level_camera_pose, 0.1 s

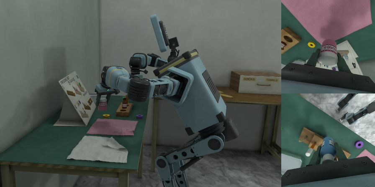R -28 388 1805, 0 100 0, 64 0 -77, 40. L -217 397 1476, -26 91 31, -77 0 -64, 52. Base. Camera 1316, 1 22 98, 100 -3 0
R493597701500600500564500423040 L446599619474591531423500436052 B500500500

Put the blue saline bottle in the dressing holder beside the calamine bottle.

R493597702500600500564500423033 L446599620474592531423500436043 B493506513
